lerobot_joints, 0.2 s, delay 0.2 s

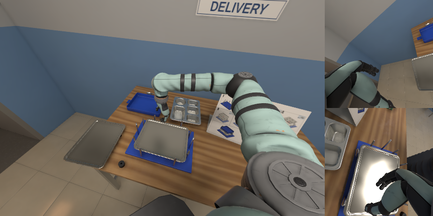R joints 84 65 -79 100 129 -100 -109, 497 -235 182, 50 13 -85, -84 -17 -52, 44, tips 13 11 105, 17 67 105, 4 67 105. L joints 0 142 21 101 142 -63 46, 466 312 469, 0 0 -100, -100 0 0, 81, tips 13 10 103, 18 -89 104, 3 -90 105. Torso joints 261. Base. Head -27 37. Camera 126 -39 614, 64 -36 -68, -45 -89 5
{"right_j1.pos": 83.9, "right_j2.pos": 65.1, "right_j3.pos": -78.6, "right_j4.pos": 100.1, "right_j5.pos": 128.8, "right_j6.pos": -100.5, "right_j7.pos": -109.5, "right_grip.pos": 55, "right_thumb_x.pos": 12.6, "right_thumb_y.pos": 10.8, "right_thumb_z.pos": 104.7, "right_index_x.pos": 17.4, "right_index_y.pos": 67.4, "right_index_z.pos": 105.4, "right_middle_x.pos": 3.5, "right_middle_y.pos": 67.5, "right_middle_z.pos": 105.2, "left_j1.pos": -0.4, "left_j2.pos": 141.5, "left_j3.pos": 20.6, "left_j4.pos": 101.0, "left_j5.pos": 142.2, "left_j6.pos": -63.3, "left_j7.pos": 45.8, "left_grip.pos": 100, "left_thumb_x.pos": 12.7, "left_thumb_y.pos": 10.3, "left_thumb_z.pos": 103.3, "left_index_x.pos": 17.8, "left_index_y.pos": -89.1, "left_index_z.pos": 104.3, "left_middle_x.pos": 3.5, "left_middle_y.pos": -89.5, "left_middle_z.pos": 105.2, "t1.pos": 261.3, "forward.pos": 0.0, "left.pos": 0.0, "turn_left.pos": 0.0, "pan.pos": -27.0, "tilt.pos": 37.1}

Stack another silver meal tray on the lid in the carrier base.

{"right_j1.pos": 84.3, "right_j2.pos": 65.6, "right_j3.pos": -80.4, "right_j4.pos": 91.1, "right_j5.pos": 136.4, "right_j6.pos": -101.7, "right_j7.pos": -103.2, "right_grip.pos": 54, "right_thumb_x.pos": 12.7, "right_thumb_y.pos": 10.5, "right_thumb_z.pos": 104.6, "right_index_x.pos": 17.3, "right_index_y.pos": 67.5, "right_index_z.pos": 105.4, "right_middle_x.pos": 3.6, "right_middle_y.pos": 67.5, "right_middle_z.pos": 105.1, "left_j1.pos": -0.4, "left_j2.pos": 141.5, "left_j3.pos": 20.6, "left_j4.pos": 101.0, "left_j5.pos": 142.2, "left_j6.pos": -63.4, "left_j7.pos": 45.8, "left_grip.pos": 100, "left_thumb_x.pos": 12.7, "left_thumb_y.pos": 10.3, "left_thumb_z.pos": 103.3, "left_index_x.pos": 17.8, "left_index_y.pos": -89.1, "left_index_z.pos": 104.3, "left_middle_x.pos": 3.5, "left_middle_y.pos": -89.5, "left_middle_z.pos": 105.2, "t1.pos": 261.3, "forward.pos": 0.0, "left.pos": 0.1, "turn_left.pos": 0.0, "pan.pos": -27.0, "tilt.pos": 37.1}
